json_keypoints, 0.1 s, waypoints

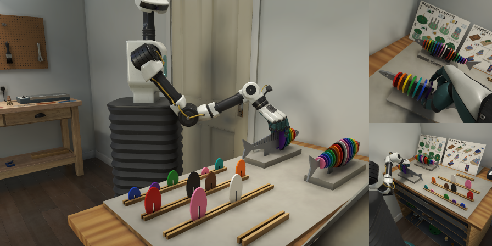R 615 -217 120, 23 20 -95, 71 -71 2, 32, tips 15 14 124, 15 77 126, 6 45 63, -11 43 56, -22 42 51. Base. Camera 351 -1474 439, -12 97 -22, 99 12 -1
{"arm": {"points": [588.2, -241.6, 233.9, 597.0, -198.9, 119.1, 633.6, -235.5, 120.0], "thumb": [15.0, 13.9, 124.3], "index": [15.0, 76.7, 125.6], "middle": [6.4, 44.6, 63.3], "ring": [-10.5, 42.7, 56.1], "little": [-22.1, 42.0, 50.9]}, "base": [0.0, 0.0, 0.000]}

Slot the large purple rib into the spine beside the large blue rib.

{"arm": {"points": [588.4, -241.0, 235.8, 596.6, -197.8, 121.1, 634.1, -235.3, 121.9], "thumb": [15.1, 11.7, 124.3], "index": [15.0, 78.9, 125.5], "middle": [6.4, 44.6, 63.2], "ring": [-9.8, 42.2, 55.9], "little": [-21.7, 42.0, 50.9]}, "base": [0.1, -0.1, 0.000]}
